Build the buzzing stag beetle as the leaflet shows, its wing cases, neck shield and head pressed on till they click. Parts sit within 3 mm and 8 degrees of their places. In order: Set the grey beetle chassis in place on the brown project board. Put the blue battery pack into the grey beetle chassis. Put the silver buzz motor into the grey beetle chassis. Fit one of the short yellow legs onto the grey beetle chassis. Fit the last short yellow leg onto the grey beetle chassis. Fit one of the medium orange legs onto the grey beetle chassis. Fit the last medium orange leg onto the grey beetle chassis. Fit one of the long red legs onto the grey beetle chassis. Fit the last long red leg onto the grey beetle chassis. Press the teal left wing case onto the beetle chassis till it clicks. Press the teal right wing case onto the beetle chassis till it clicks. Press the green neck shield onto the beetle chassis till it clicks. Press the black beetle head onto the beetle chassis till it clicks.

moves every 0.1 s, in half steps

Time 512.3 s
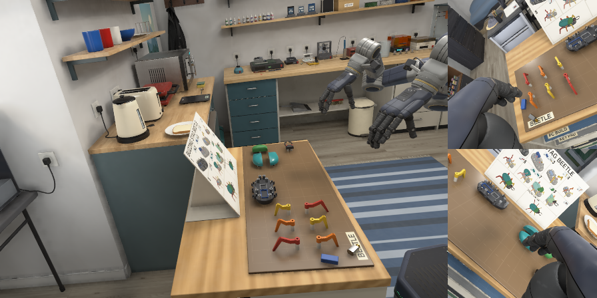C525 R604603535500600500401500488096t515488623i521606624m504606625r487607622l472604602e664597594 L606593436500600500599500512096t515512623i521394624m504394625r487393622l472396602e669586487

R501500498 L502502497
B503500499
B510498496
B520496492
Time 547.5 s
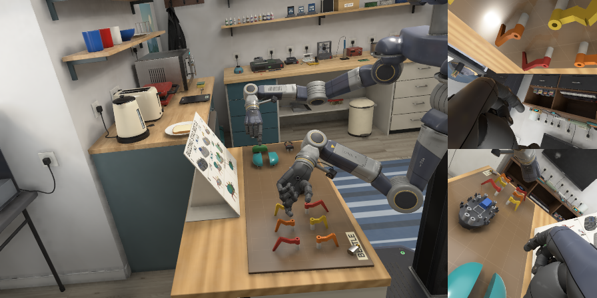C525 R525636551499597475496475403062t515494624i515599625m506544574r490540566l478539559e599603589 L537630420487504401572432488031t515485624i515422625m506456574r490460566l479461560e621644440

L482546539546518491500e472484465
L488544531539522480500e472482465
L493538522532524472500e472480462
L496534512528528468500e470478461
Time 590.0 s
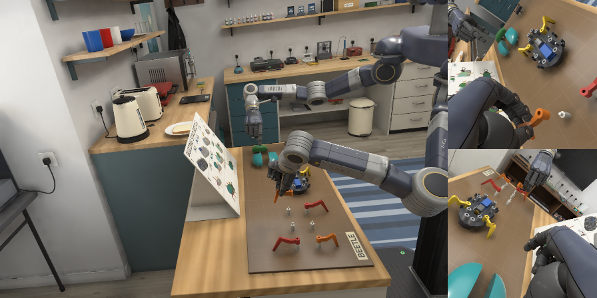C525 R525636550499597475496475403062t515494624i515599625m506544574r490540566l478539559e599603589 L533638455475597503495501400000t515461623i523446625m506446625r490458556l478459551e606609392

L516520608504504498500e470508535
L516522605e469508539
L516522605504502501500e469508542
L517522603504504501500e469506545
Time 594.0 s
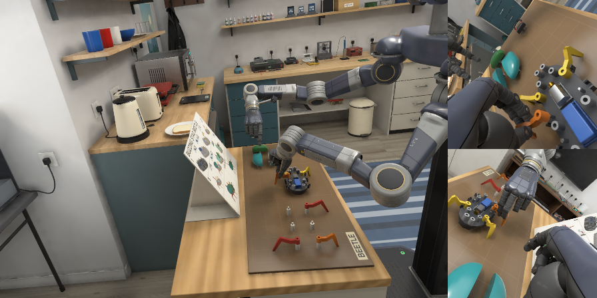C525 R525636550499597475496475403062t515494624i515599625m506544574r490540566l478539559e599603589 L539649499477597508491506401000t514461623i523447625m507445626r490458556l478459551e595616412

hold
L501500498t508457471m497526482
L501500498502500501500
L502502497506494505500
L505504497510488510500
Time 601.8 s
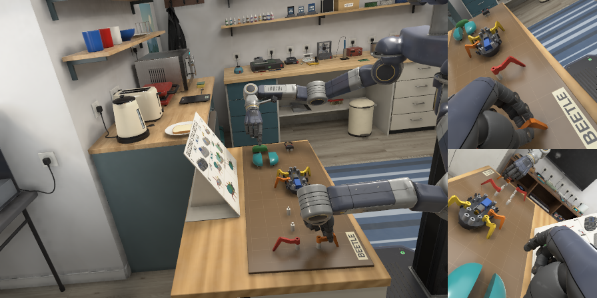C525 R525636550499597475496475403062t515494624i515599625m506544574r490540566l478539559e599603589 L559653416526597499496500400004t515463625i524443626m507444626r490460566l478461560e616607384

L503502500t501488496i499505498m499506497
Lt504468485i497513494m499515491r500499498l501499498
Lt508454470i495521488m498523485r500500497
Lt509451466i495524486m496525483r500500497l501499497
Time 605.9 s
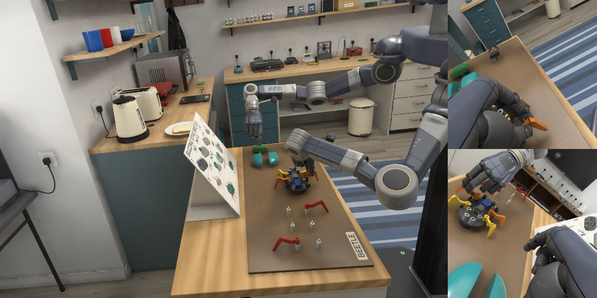C525 R525636551499597475496475403062t515494624i515599625m506544574r490540566l478539559e599603589 L568649497527596506495508400000t515460624i523445625m506445626r489457556l478458551e597615408

L503510500
L503512500
L501514498
L501514498
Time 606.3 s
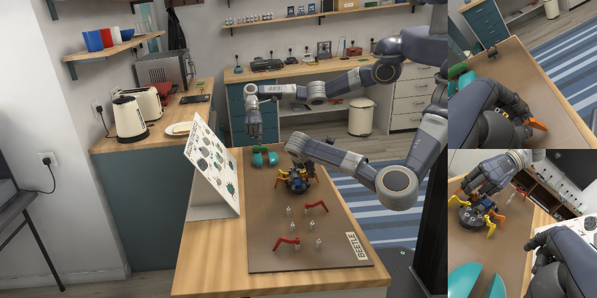C525 R525636551499597475496475403062t515494624i515599625m506544574r490540566l478539559e599603589 L568652497527596507495508400000t515460624i523445625m506445626r489457556l478458551e598616408

L501512498
L501508498
hold
hold
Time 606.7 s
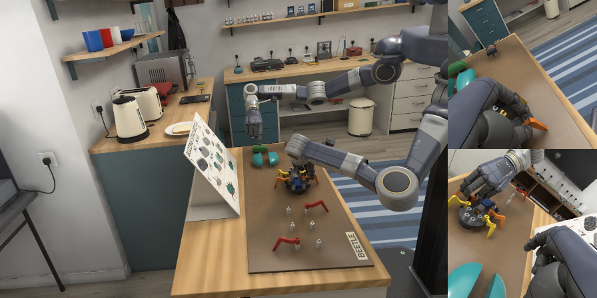C525 R525636551499597475496475403062t515494624i515599625m506544574r490540566l478539559e599603589 L568653497527596507495508400000t515460624i523445625m506445626r489457556l478458551e598617409

hold
Lt504474488i497514494m499515492
Lt501500500i500501500m500501500
Lt500501500i500498500m498499500
Lt499502500i500497500m497497500
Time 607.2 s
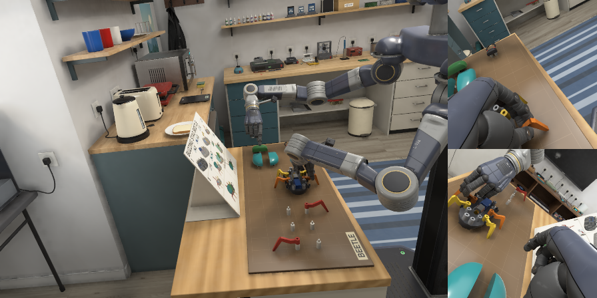C525 R525636551499597475496475403062t515494624i515599625m506544574r490540566l478539559e599603589 L568653497527596507495508400004t515462625i523443626m508443626r489457556l478458551e598617409

Lt500502499i500496499m499497499
L503502500t500508499i500492500m500493499r500501502l500501501
Lr500502505l501503503
Lt500505500i500498500m500497500r500501504l501502505
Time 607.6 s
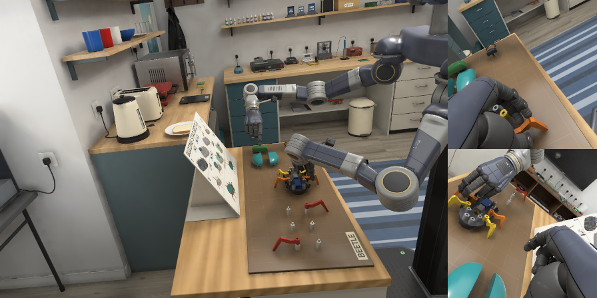C525 R525636550499597475496475403062t515494624i515599625m506544574r490540566l478539559e599603589 L568653497527596507495508400017t515469624i523436625m507437625r490458558l478460552e598617409

Lr501503504
Lr501502504l500500502
L501490498l500499503
L501472498r500500502
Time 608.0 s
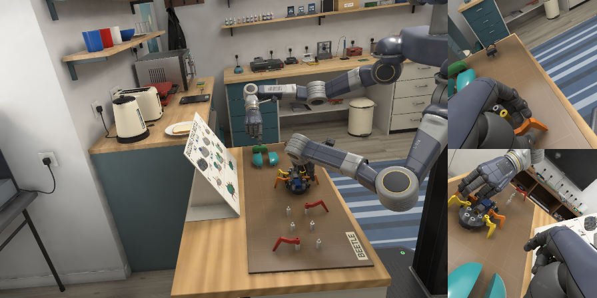C525 R525636550499597475496475403062t515494624i515599625m506544574r490540566l478539559e599603589 L568652497527596507495508400019t515470624i523437625m507437625r491461564l478461556e598617409

L502462488r500500502l500500502
L497462469r499499502l501501502
L491466444497498500500e503472467
L488472419494498501500e512470456
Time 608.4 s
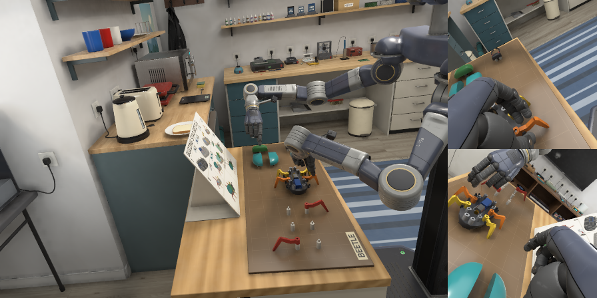C525 R525636551499597475496475403062t515494624i515599625m506544574r490540566l478539559e599603589 L567644491527596506496507400019t515470624i523437625m507437625r490460566l479461559e598613404

L485476401493500502500e519474454
L484476395494500501500e522476456
L483482397494500501500e521476461
L483490399494500501500e520476465
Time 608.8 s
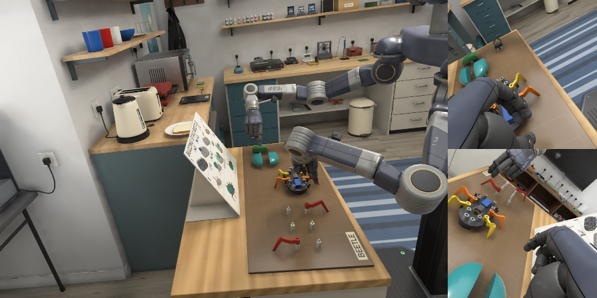C525 R525636550499597475496475403062t515494624i515599625m506544574r490540566l478539559e599603589 L563639468526597502496503400019t515470624i523437625m507437625r490460566l479461560e604609394

L488510419494500501500e518486474
L494534449
L499544476497500500500
L499536492
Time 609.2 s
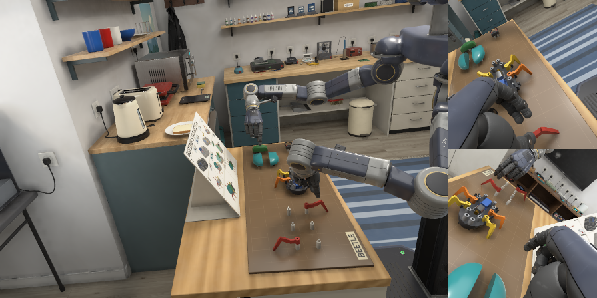C525 R525636550499597475496475403062t515494624i515599625m506544574r490540566l478539559e599603589 L561644455526597500496501400019t515470624i523437625m507437625r490460566l479461560e608609391

L500522500
hold
hold
hold
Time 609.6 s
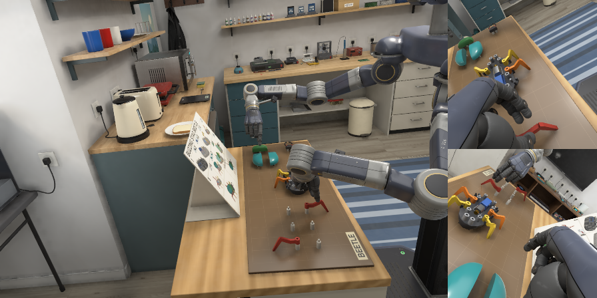C525 R525636550499597475496475403062t515494624i515599625m506544574r490540566l478539559e599603589 L560646455525597499496500400019t515470624i523437625m507437625r490460566l479461560e608610391

L502518501
L502534501
L503536500
L503528500
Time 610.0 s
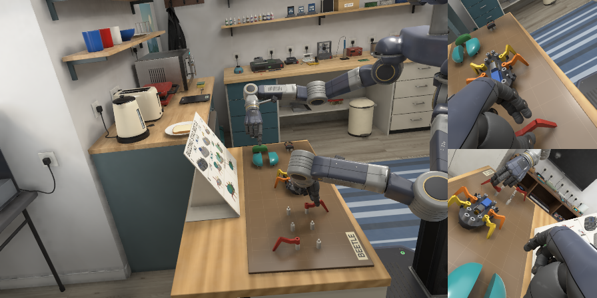C525 R525636550499597475496475403062t515494624i515599625m506544574r490540566l478539559e599603589 L560652455525597499496500400019t515470624i523437625m507437625r490460566l479461560e609613392

L503516500
hold
hold
hold
Lt500496500i500504500m500505500
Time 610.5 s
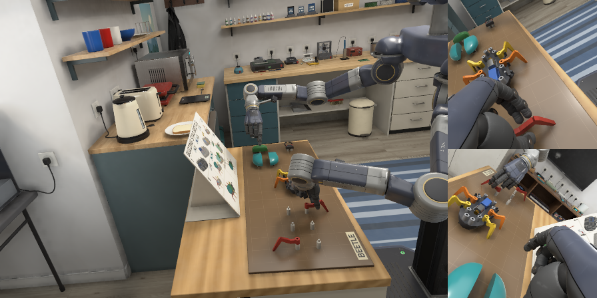C525 R525636550499597475496475403062t515494624i515599625m506544574r490540566l478539559e599603589 L560654455525597499496500400018t515470624i523437625m507437625r490460566l479461560e610614393

hold
Li500504500m500505500
Lt500497501i500504500m500505500
Lt500497501i500504500m500505500
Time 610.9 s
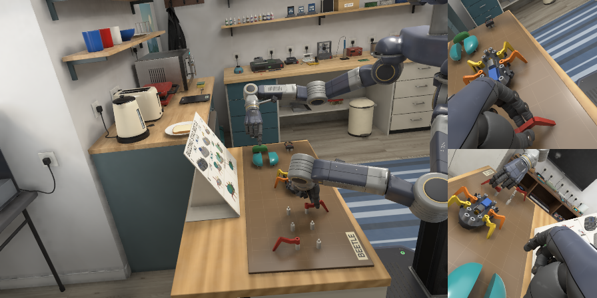C525 R525636550499597475496475403062t515494624i515599625m506544574r490540566l478539559e599603589 L560654455525597499496500400008t515466624i523442625m507444626r490460566l479461560e610614393

Lt500496500i500505500m500506500
Lt500494500i500505500m500501500
Lt500499499i500505500
Lt501488496i499504498m499507496
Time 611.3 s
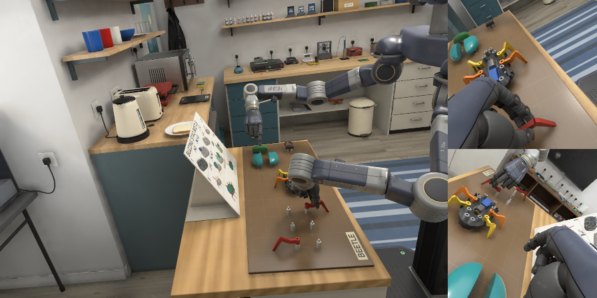C525 R525636550499597475496475403062t515494624i515599625m506544574r490540566l478539559e599603589 L560653455525597499496500400004t515465625i524446626m507445626r490460566l479461560e610614393

Lt504469485i497513493m498517491r500500497l500500498
Lt507454472i495521488m497524485
Lt508452468i494523487m497526483r500500497l501500497
Li494523487r500500497
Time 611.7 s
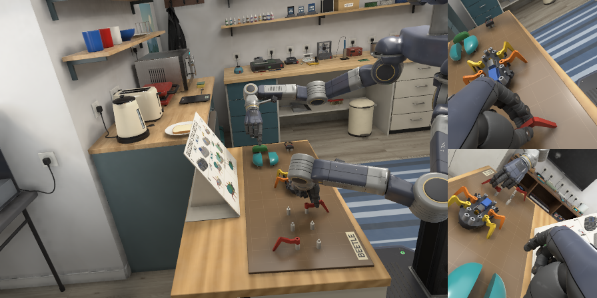C525 R525636550499597475496475403062t515494624i515599625m506544574r490540566l478539559e599603589 L560654455525597499496500400000t515462624i524447625m507446625r490460563l479461557e610614393

Ll501499497
Lr500500497
Ll500500498
Li494524487r500499497l500500498
L502492501
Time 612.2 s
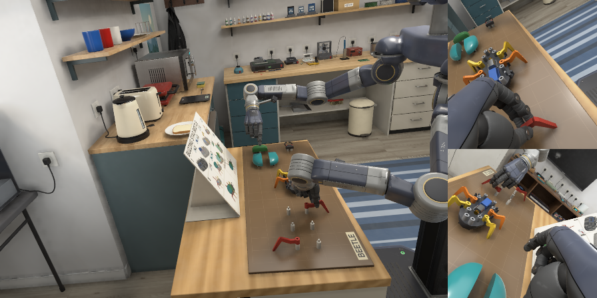C525 R525636550499597475496475403062t515494624i515599625m506544574r490540566l478539559e599603589 L560654455525597499496500400000t515461624i524447625m506446626r490460559l479460554e610614393

L500476500e488478493
L502468507500504500500i494525486r500499498l500499498
L507472521500512500500
L511480537501520498500
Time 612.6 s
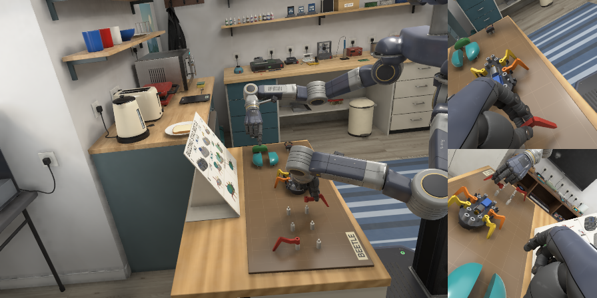C525 R525636550499597475496475403062t515494624i515599625m506544574r490540566l478539559e599603589 L561648457525597498492500400000t515461624i524447625m506446626r490459557l478459551e607610392

L513490551504528498500r500499499l500499499
L515498561504534498500
L514500565506536499500e450484547
L514500565506536499500
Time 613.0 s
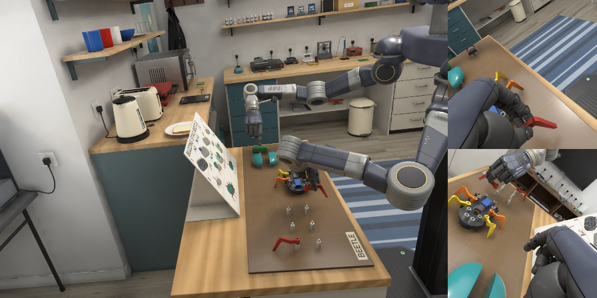C525 R525636550499597475496475403062t515494624i515599625m506544574r490540566l478539559e599603589 L563646470526597495468504405000t515461624i524447625m506446626r490458556l478458551e598609401

L515502561504534501500
L515504555503530500500
L512508546503526500500
L509514530503518500500
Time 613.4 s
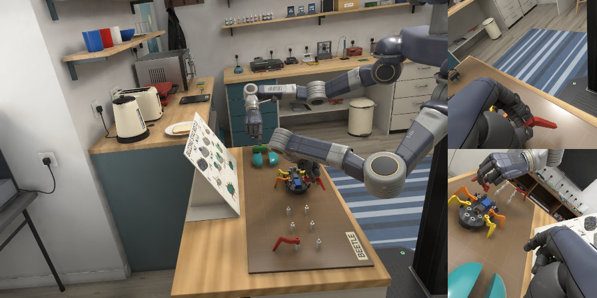C525 R525636551499597475496475403062t515494624i515599625m506544574r490540566l478539559e599603589 L566647482525597492447506415000t515461624i524447625m506446626r490458556l478458551e590607412

L504518514503508500500
L503516502
L503510500500500500500
hold
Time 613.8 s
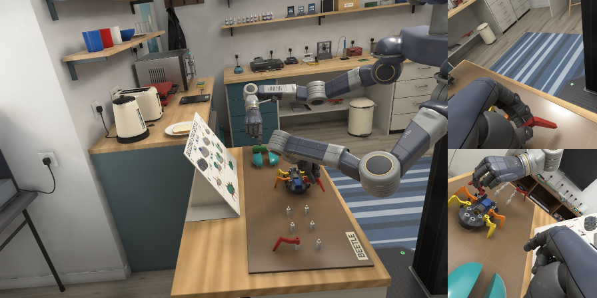C525 R525636550499597475496475403062t515494624i515599625m506544574r490540566l478539559e599603589 L567650484525597492444507418000t515461624i524447625m506446626r490458556l478458551e589608415

hold
hold
L502502497
L501506496503502500500
L501508498
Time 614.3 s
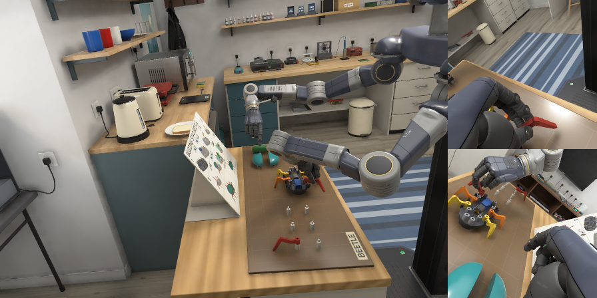C525 R525636551499597475496475403062t515494624i515599625m506544574r490540566l478539559e599603589 L566650484525597492443508418000t515461624i524447625m506446626r490458556l478458551e589609415

L501510498
L501512498
L501514498e497494500
L503512500
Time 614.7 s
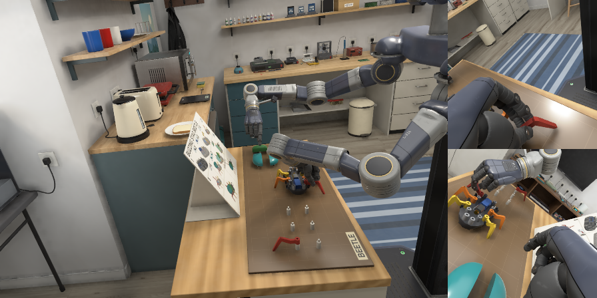C525 R525636551499597475496475403062t515494624i515599625m506544574r490540566l478539559e599603589 L566652484525597492443508418000t515461624i524447625m506446626r490458556l478458551e590609415

L501510498
L501508498
hold
Lt509454469i494525485r499499500
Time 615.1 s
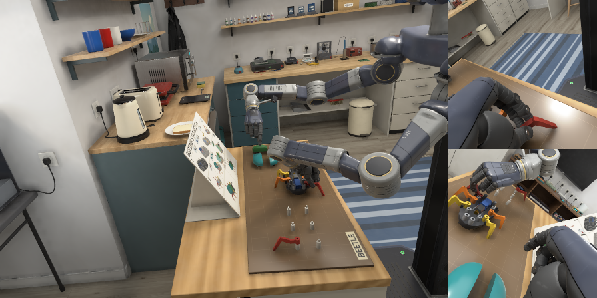C525 R525636551499597475496475403062t515494624i515599625m506544574r490540566l478539559e599603589 L566654484525597492443508418000t515461624i523447625m506446626r490457556l478458551e590609415

hold
Lt506464480i495520490m498520488r500499500
Lt502486495i499507497m499507496r501500500
Lt500501500i500499500m500499500
Lt500502500i500498500m500498500r500501500
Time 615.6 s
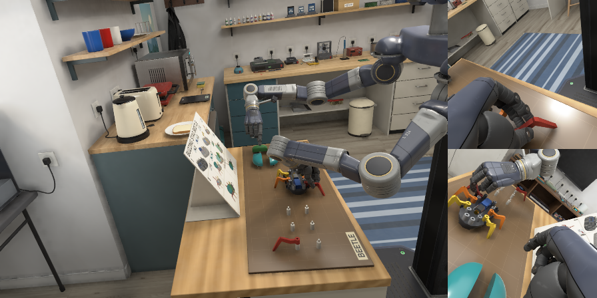C525 R525636551499597475496475403062t515494624i515599625m506544574r490540566l478539559e599603589 L566654484525597492443508418004t515464624i524445625m506444626r491457556l478458551e590609415

Lt500503500i500497500m500497500
Lt500503500i500496500m500496500
Lt500506500i500492500m500492499r500500503l501502502
Lt500504500i500494500m500494499r500501504l501502505
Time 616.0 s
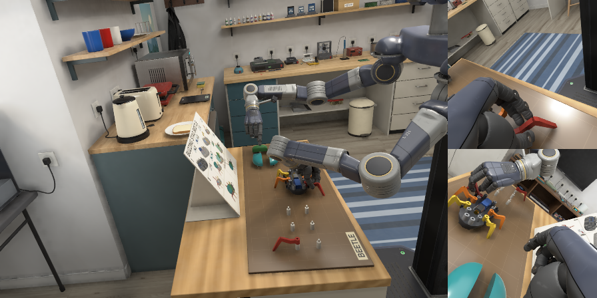C525 R525636551499597475496475403062t515494624i515599625m506544574r490540566l478539559e599603589 L566654484525597492443508418015t514468624i524439625m506438625r490458558l479460552e590609415

Lm500497500r500502507l500501504
Ll499499504
L503498500r500500504l500501504
L503482500r500500502l501501504
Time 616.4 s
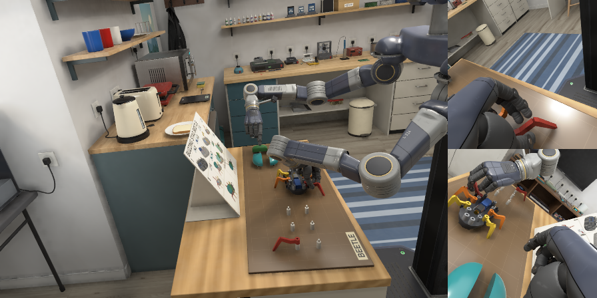C525 R525636551499597475496475403062t515494624i515599625m506544574r490540566l478539559e599603589 L567653484525597492443508418018t514470624i524437625m506437626r490460564l478461558e590609415

L501466496500498500500r500500502
L492462481500494503500
L483468461501490508500
L470476435502486514500e517480450
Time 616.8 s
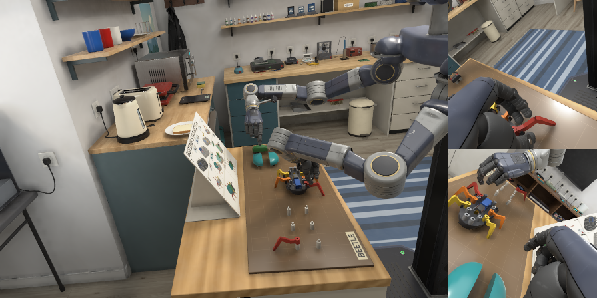C525 R525636551499597475496475403062t515494624i515599625m506544574r490540566l478539559e599603589 L563645478521598494447506415018t514470624i524437625m506437626r490460566l479461559e591607411

L459482416503482518500e527482440
L456486408503478518500e531484443
L455486405502476520500e535488446
L454486404504478521500e536490452
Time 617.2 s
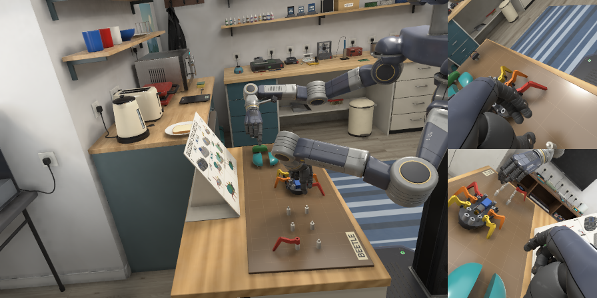C525 R525636550499597475496475403062t515494624i515599625m506544574r490540566l478539559e599603589 L552642458507600499462502407018t514470624i524437625m506437626r490460566l479461559e598605398

L453486406504478521500e534488458
L453488406501478521500e530486463
L454488407501476521500e529486467
L454488407504476521500e527490473
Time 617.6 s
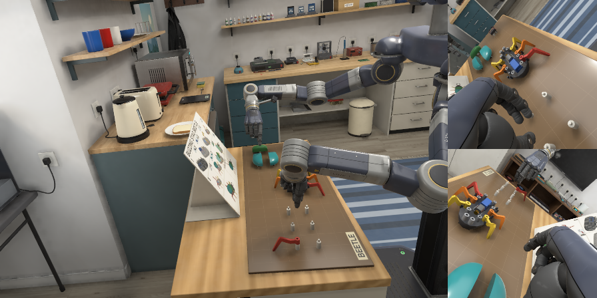C525 R525636550499597475496475403062t515494624i515599625m506544574r490540566l478539559e599603589 L541638437491600501479499402018t514470624i524437625m506437626r490460566l479461559e606603389

L454488407504478521500e523488478
L457498409502478520500e519492482
L460508419502480520500e514498488
L473530445502486514500e508508496
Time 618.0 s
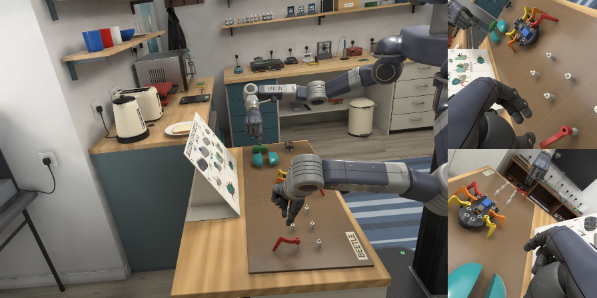C525 R525636550499597475496475403062t515494624i515599625m506544574r490540566l478539559e599603589 L531639419476597501494500400018t514470624i524437625m506437626r490460566l479461559e612603385

L487544472499492507500
L496540489
L500528497
L503514502
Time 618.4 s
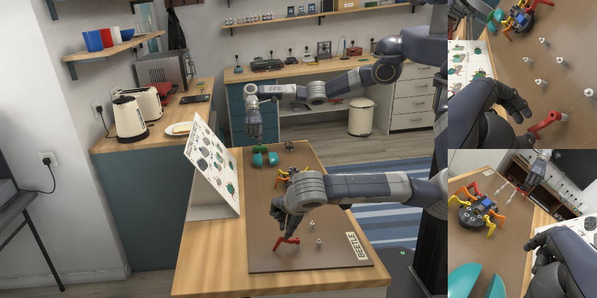C525 R525636550499597475496475403062t515494624i515599625m506544574r490540566l478539559e599603589 L529646416475597501497500400018t514470624i524437625m506437626r490460566l479461559e613606385

L503506502
hold
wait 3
L503500502
L502500504
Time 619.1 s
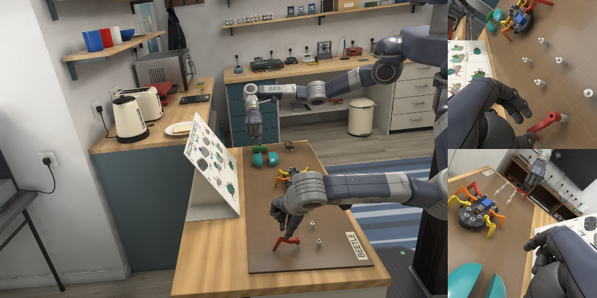C525 R525636550499597475496475403062t515494624i515599625m506544574r490540566l478539559e599603589 L529646416475597500497500400018t514470624i524437625m506437626r490460566l479461559e613607386

hold
hold
hold
L503516500
L503532500502500501500
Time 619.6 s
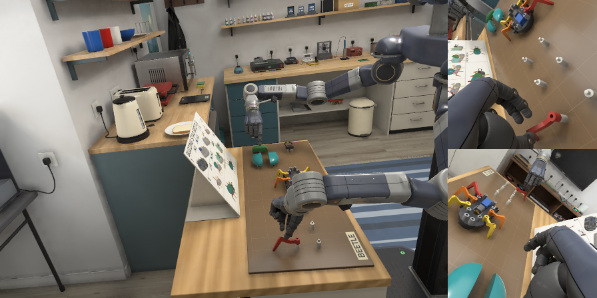C525 R525636550499597475496475403062t515494624i515599625m506544574r490540566l478539559e599603589 L529648417475597500497500400018t514470624i524437625m506437626r490460566l479461559e613607386

L503536500
L503528500
L502516501
hold
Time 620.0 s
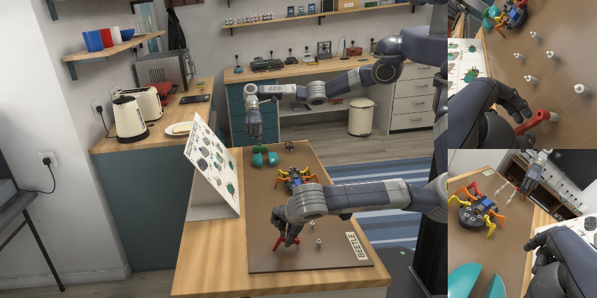C525 R525636550499597475496475403062t515494624i515599625m506544574r490540566l478539559e599603589 L529654417474597501497500400018t514470624i524437625m506437626r490460566l479461559e614610387

hold
hold
Lt501496500i500504500m500506499
hold
Lt500496500i500504500m500505500
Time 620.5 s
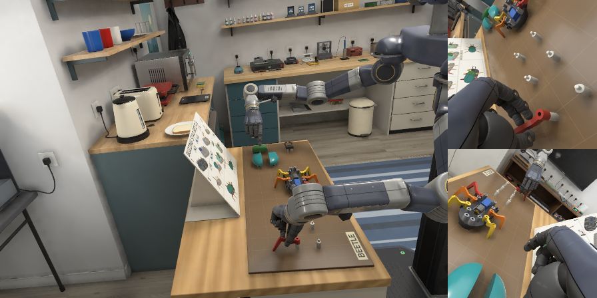C525 R525636550499597475496475403062t515494624i515599625m506544574r490540566l478539559e599603589 L529654417474597501497500400010t515466624i524440625m506442625r490460566l479461559e614610387

Lt500497500i500505500m500504500
Lt500497500m500504500
Lt500497500i500505500m500505500
Lt500501500i500505500m500499500
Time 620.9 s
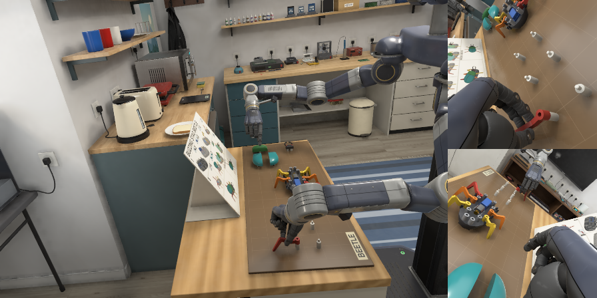C525 R525636550499597475496475403062t515494624i515599625m506544574r490540566l478539559e599603589 L529653417474597501497500400005t515465624i524445626m506446626r490460566l479461559e614610387

Lt500499500i499501500m500501500
Lt502479492i497508496m499509495r500500499l500500499
Lt505461480i496517491m498518490r500500497l500500497
Lt508453468i495524486m498523484
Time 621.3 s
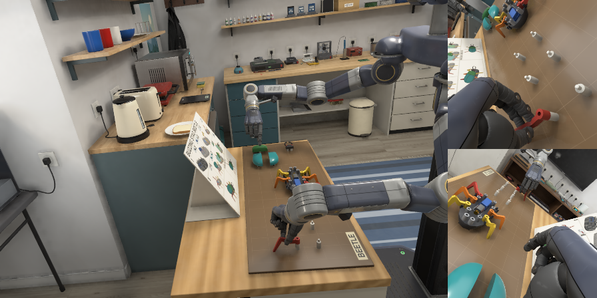C525 R525636550499597475496475403062t515494624i515599625m506544574r490540566l478539559e599603589 L529653417474597501497500400001t516462624i527446625m507446625r491460564l479461557e614610387

Lt507455469m497524484r500500497l501500497
Lt507454469m497525484r500500497l501499498
Lt508455470i494525487l501499498
Li494525486r500500497l500500498
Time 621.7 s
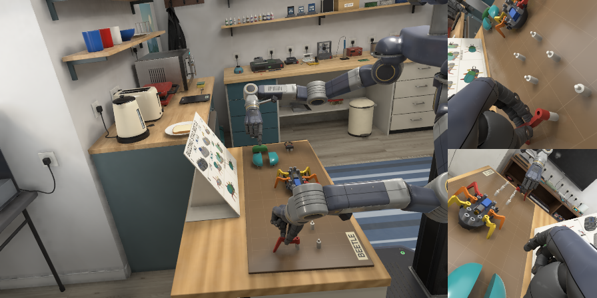C525 R525636550499597475496475403062t515494624i515599625m506544574r490540566l478539559e599603589 L529653417474597501497500400000t515461623i523446625m506446625r491460560l479460555e614610387

hold
Lr499499497l500500498
L503492500
L503476500
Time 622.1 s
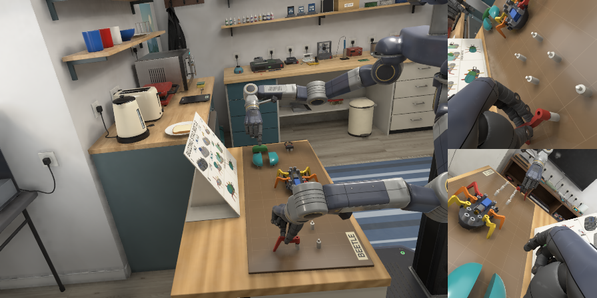C525 R525636550499597475496475403062t515494624i515599625m506544574r490540566l478539559e599603589 L529652417474597501497500400000t515461623i524446625m506446625r490459557l479460552e614610387

L504466511500498500500m498525483r500499499l500499499e496480492
L508468532500494500500e502488491
L511478560502488501500e508504496
L514486585504480501500r500499499l500499499e513518503
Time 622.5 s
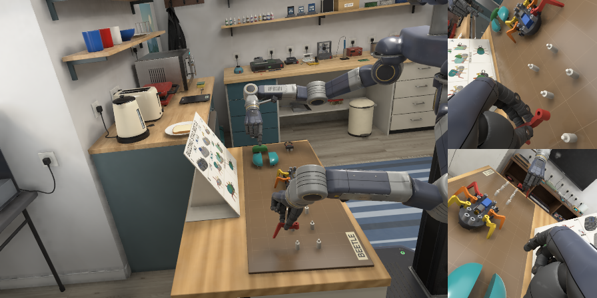C525 R525636550499597475496475403062t515494624i515599625m506544574r490540566l478539559e599603589 L531646426474597500504501400000t515461623i524446625m506446625r490458557l478459552e615609386

L518492602504476501500e509520507
L519494607503476502500e504520511
L518494609505476504500e496518515
L519496610506474502500e488514518
